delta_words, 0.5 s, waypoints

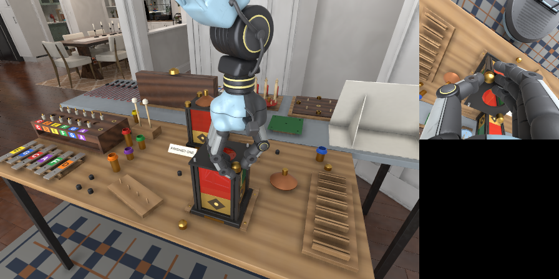R 49 327 423, -1 100 0, -99 -1 -11, 21, tips 0 -22 176, 30 17 177, 0 22 178, -30 18 177. Base. Camera 541, -2 53 85, 100 4 0

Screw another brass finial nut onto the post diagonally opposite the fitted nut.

R down 1 cw 32 close 16t500516495i500493498m500489497r500494498 B500500500
